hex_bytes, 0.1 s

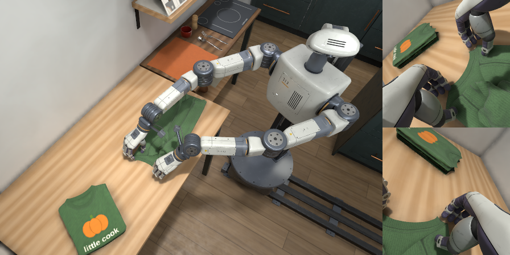R -177 1092 581, 2 99 -11, -80 -5 -60, 35, tips 15 22 125, 21 72 126, 4 71 125, -13 72 122, -28 74 109. L -53 1093 513, -8 99 9, 89 3 45, 34, tips 15 -22 124, 21 -71 125, 4 -72 125, -12 -72 121, -28 -74 109. Base. Camera 1917, 6 83 56, 100 -7 0

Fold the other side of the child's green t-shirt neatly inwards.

7FE7FF81A800800800A438008008008008008008008008008008008008008008007FE801813800800800A47800800800800800800800800800800800800800800800800800800
